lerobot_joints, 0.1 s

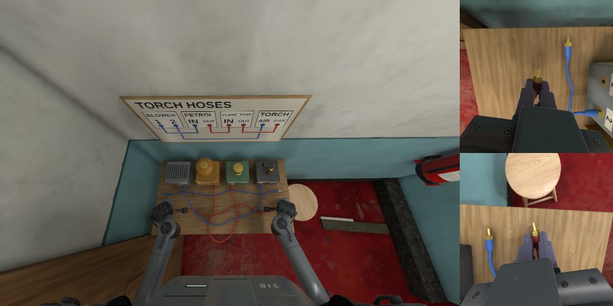R joints -26 9 -16 99 45 -66 52, 246 -305 840, 7 -29 -96, -97 -24 0, 13. L joints -32 5 -6 108 39 -68 48, 241 328 876, 10 24 -97, 98 -21 5, 13. Torso joints 649. Base. Head 0 69. Camera 216 0 1757, 36 0 -93, 0 -100 0
{"right_j1.pos": -26.3, "right_j2.pos": 8.7, "right_j3.pos": -16.0, "right_j4.pos": 98.8, "right_j5.pos": 44.7, "right_j6.pos": -66.0, "right_j7.pos": 52.3, "right_grip.pos": 14, "left_j1.pos": -31.6, "left_j2.pos": 4.7, "left_j3.pos": -6.2, "left_j4.pos": 108.4, "left_j5.pos": 39.4, "left_j6.pos": -67.9, "left_j7.pos": 48.2, "left_grip.pos": 14, "t1.pos": 649.4, "forward.pos": 0.0, "left.pos": 0.0, "turn_left.pos": 0.0, "pan.pos": -0.1, "tilt.pos": 68.6}

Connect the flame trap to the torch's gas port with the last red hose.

{"right_j1.pos": -27.7, "right_j2.pos": 11.8, "right_j3.pos": -17.5, "right_j4.pos": 102.0, "right_j5.pos": 40.7, "right_j6.pos": -66.3, "right_j7.pos": 50.2, "right_grip.pos": 0, "left_j1.pos": -34.8, "left_j2.pos": 6.3, "left_j3.pos": -12.6, "left_j4.pos": 112.1, "left_j5.pos": 39.4, "left_j6.pos": -65.4, "left_j7.pos": 46.2, "left_grip.pos": 0, "t1.pos": 650.8, "forward.pos": -0.1, "left.pos": 0.0, "turn_left.pos": 0.0, "pan.pos": -0.2, "tilt.pos": 68.6}
